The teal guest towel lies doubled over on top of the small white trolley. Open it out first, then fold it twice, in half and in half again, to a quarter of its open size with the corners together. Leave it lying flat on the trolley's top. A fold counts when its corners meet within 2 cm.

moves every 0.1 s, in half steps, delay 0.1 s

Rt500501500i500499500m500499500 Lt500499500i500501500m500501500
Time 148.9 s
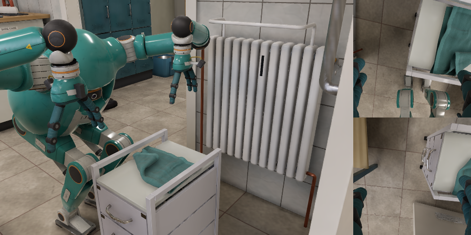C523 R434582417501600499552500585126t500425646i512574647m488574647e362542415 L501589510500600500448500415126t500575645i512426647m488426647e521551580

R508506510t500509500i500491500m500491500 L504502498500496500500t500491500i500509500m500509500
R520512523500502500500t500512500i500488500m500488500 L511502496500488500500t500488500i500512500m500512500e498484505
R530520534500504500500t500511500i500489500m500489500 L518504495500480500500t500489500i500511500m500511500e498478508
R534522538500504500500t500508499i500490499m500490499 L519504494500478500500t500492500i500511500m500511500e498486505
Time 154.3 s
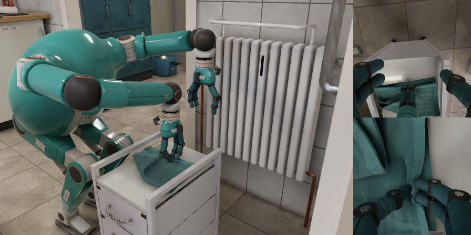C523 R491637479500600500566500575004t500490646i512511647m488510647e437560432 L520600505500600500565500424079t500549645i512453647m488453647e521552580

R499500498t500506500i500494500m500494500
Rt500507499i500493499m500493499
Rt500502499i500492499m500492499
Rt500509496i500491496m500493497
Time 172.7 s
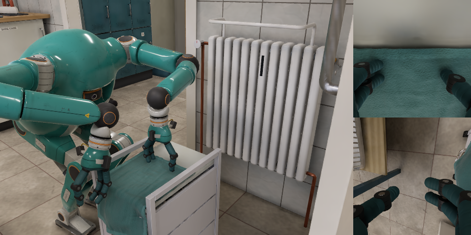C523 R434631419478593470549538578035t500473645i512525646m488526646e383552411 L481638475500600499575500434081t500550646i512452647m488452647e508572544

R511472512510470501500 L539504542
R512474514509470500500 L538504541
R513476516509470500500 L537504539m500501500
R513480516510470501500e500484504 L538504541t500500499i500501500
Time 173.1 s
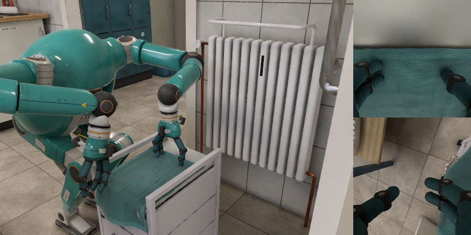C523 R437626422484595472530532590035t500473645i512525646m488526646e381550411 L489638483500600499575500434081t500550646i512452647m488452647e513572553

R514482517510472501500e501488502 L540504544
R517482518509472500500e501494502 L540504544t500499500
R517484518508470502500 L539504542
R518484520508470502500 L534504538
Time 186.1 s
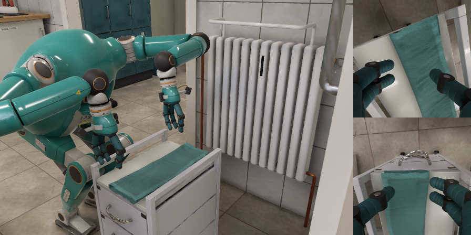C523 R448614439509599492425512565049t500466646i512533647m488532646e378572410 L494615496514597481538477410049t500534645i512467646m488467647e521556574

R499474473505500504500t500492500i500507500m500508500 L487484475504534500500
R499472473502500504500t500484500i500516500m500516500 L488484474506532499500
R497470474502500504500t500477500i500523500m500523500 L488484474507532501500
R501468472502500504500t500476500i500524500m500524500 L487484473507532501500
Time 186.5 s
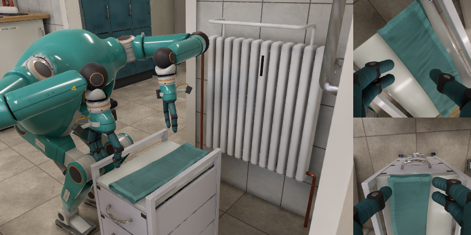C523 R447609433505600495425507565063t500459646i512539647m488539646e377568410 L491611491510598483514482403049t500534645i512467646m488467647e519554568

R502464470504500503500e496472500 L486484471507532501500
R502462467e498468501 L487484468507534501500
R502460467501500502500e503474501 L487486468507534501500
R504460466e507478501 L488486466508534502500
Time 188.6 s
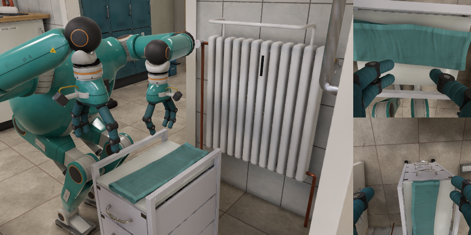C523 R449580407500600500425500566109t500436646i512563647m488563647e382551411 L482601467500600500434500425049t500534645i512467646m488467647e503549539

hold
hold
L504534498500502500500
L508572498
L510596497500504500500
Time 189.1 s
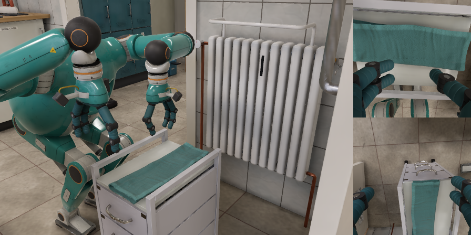C523 R449580407500600500425500566109t500436646i512563647m488563647e382551411 L482604466500600500434500425049t500534645i512467646m488467647e503551539

L511602496500504500500
L510598497500504500500
L508590498
L502568499500502500500
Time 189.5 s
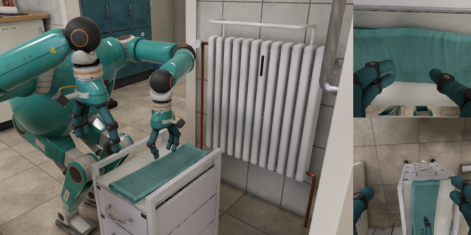C523 R449580407500600500425500566109t500436646i512563647m488563647e382551411 L484625466500600500432500427049t500534645i512467646m488467647e504562538

L500550500
L502536499
L500528500
L500514500
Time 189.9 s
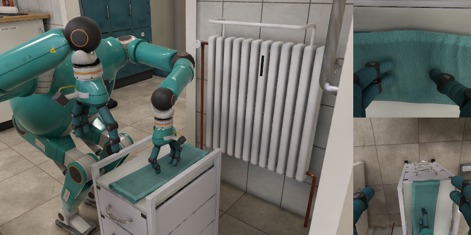C523 R449580407500600500425500566109t500436646i512563647m488563647e382551411 L485637466500600500431500427049t500534645i512467646m488467647e503569538

hold
Lt500501500
hold
Lt500496500i500504500m500504500
L500504500
L500502500t500495500m500505500
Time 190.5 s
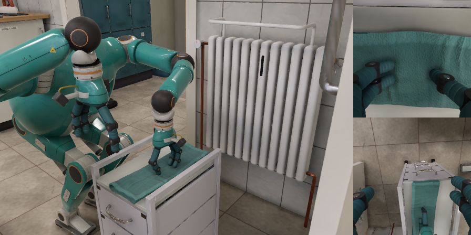C523 R449580407500600500425500566109t500436646i512563647m488563647e382551411 L485638465500600500431500427047t500532645i512468646m488468646e503570538

L498502501t500495500i500504500m500504500
Li500504500m500504500
Lt500495500i500504500m500504500
L500502500500500500500t500496500i500504500m500504500
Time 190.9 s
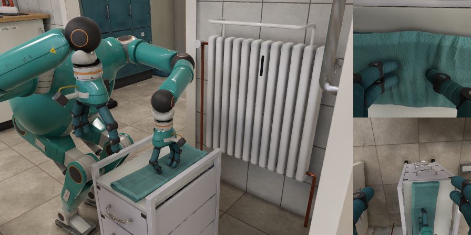C523 R449580407500600500425500566109t500436646i512563647m488563647e382551411 L485638465500600500431500427038t500527645i512472646m488473646e503570538

Lt500496500i500504500m500504500
Lt500496500i500504500m500504500
Lt500496500i500504500m500504500
Lt500496500m500504500
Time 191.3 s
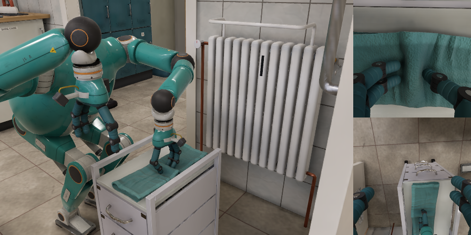C523 R449580407500600500425500566109t500436646i512563647m488563647e382551411 L485638465500600500431500427029t500523645i512476646m488477646e503570538

Lt500496500i500504500m500504500
Lt500496500m500504500
Lt500496500i500503500m500504500
Lt500496501i500503501m500504501
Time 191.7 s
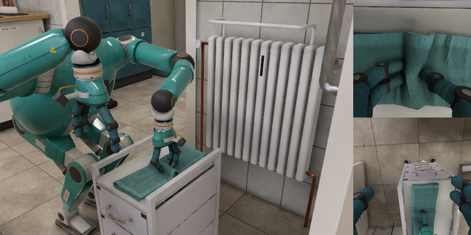C523 R449580407500600500425500566109t500436646i512563647m488563647e382551411 L485638465500600500431500427021t500518645i512480646m488481646e503570538

Lt500496500i500503501m500504500
Lt500495500i500504501m500504500
Lt500494500i500505500m500505500
Li500505500m500505500
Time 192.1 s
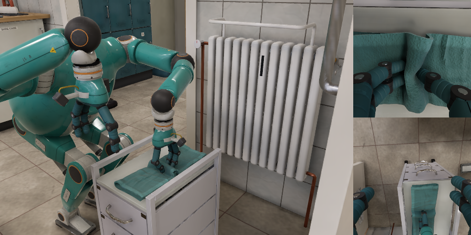C523 R449580407500600500425500566109t500436646i512563647m488563647e382551411 L485638465500600500431500427013t500514646i512483647m488484647e503569538

Lt500494500i500505500m500505500
Lt500493499i500505500m500506500
Lt500498499i500506500m500506500
Li500507499m500507499
L498500501498500501500i500508499m500503499
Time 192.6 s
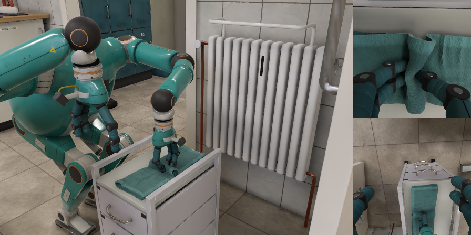C523 R449580407500600500425500566109t500436646i512563647m488563647e382551411 L485637465500600500431500427007t500512647i512487648m488488648e503569538

L493470495490498508500i500508499
L490436490484496516500i500508499
L489412483478494521500i500508499
L483406482474494523500i500506499m500503499
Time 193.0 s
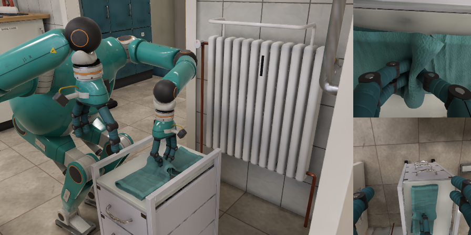C523 R449580407500600500425500566109t500436646i512563647m488563647e382551411 L483628464493599491433489427005t500513647i512492648m488489648e505567541

L480414479474496523500t500486494i500511495m500511496
L478424476476500522500t500475487i500519489m500519491
L472432474476500522500t500468480i500525485m500524487
L468436474475500521500
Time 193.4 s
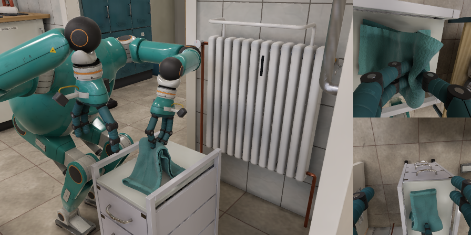C523 R449580407500600500425500566109t500436646i512563647m488563647e382551411 L478610458476593473439464430000t500511646i512494647m488493646e510564547

L464444472475500521500
L461454466476500522500
L453462460474500523500m500521489
L447470454472500524500
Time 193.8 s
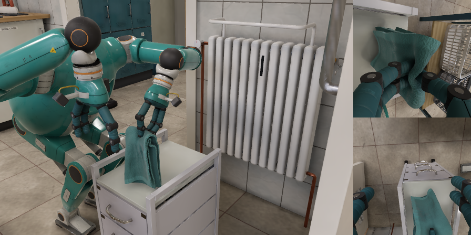C523 R449580407500600500425500566109t500436646i512563647m488563647e382551411 L469598451462582456447442438000t500511646i512495647m488494645e511565548

L442478448473500522500
L441484441477500520500
L436500433484500513500e464512451
L436520428e451506440
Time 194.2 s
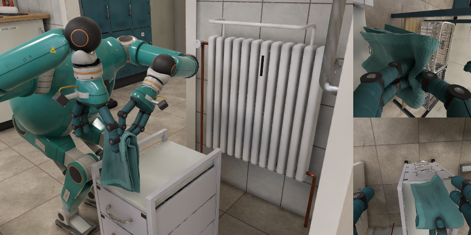C523 R449580407500600500425500566109t500436646i512563647m488563647e382551411 L456593439450566443457425450000t500511646i512495647m488495645e507572544

L449542444
L470562466
L499580494496498502500
R500500500 L518586520
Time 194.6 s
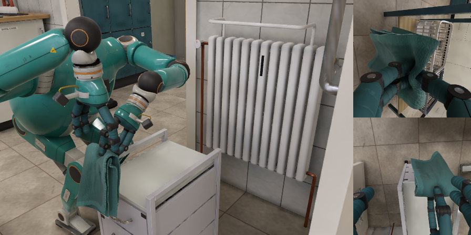C523 R449580407500600500425500566109t500436646i512563647m488563647e382551411 L446604429449564442458423452000t500511646i512495647m488495645e498575534

L538570545496500502500
L550546559
L562532571
L566528580498500501500
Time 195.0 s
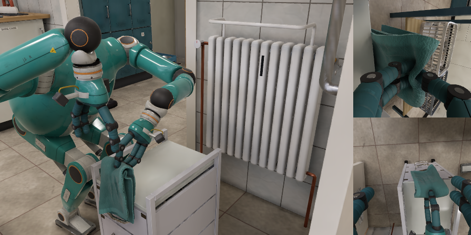C523 R449580407500600500425500566109t500436646i512563647m488563647e382551411 L455617439449562441459422453000t500511646i512495647m488495645e504586544

L569528581
L567526577499502503500
L565526576
L565526576
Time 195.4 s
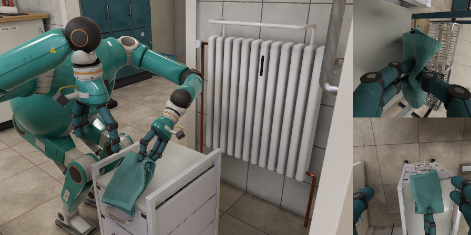C523 R449580407500600500425500566109t500436646i512563647m488563647e382551411 L470623456448561440460421454000t500511646i512495647m488495645e513592563

L564526575498500501500
L560524572
L555524568499500503500
L551522561
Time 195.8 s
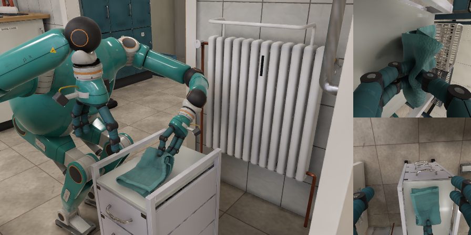C523 R449580407500600500425500566109t500436646i512563647m488563647e382551411 L484629472448560439460420455000t500511646i512495647m488495645e516595581

L544518551498502501500
L536514542498502501500e500500538
L522510524e501496522
hold
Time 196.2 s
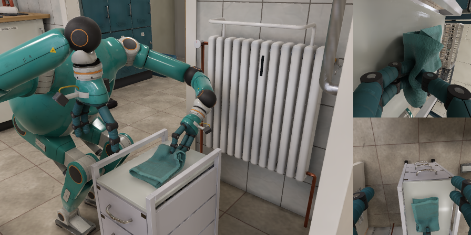C523 R449580407500600500425500566109t500436646i512563647m488563647e382551411 L493632482447559439461419455000t500511646i512495647m488495645e517596592

hold
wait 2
R501500502t500499500i500501500m500501500
R504506507500498500500t500490500i500510500m500510500 L500500500t500474485i500519489m500516491
R507512512500494500500t500489500i500511500m500510500 Lt500491494i500503496m500501498
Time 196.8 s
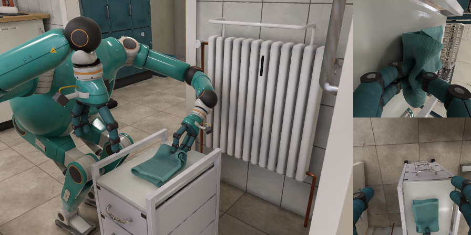C523 R450580407500600500425500566110t500436646i512563647m488563647e382551411 L493633482447559439461419455000t500511646i512495647m488495645e517596593

R509514516500494500500m500508500 L501502502t500509499i500486499m500486501
R510516518500492500500 Lt500515500i500482500m500482501
R512518521500492500500 L500502500t500516501i500481501m500482501
R512520523500492500500 L500502500t500509501i500489501m500491501
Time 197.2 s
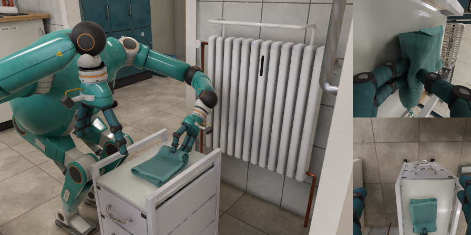C523 R451583411500600500422500562126t500425646i512574647m488574646e383552411 L494633483447559439461419455015t500517645i512485646m488484646e517596593

R514524526500490500500 L501502502t500503500i500497500
R516528530500488500500 L502500504
R519536540500486500500 L508494510504500498500t500499500m500501500
R524544548500484500500 L513486516506500494500
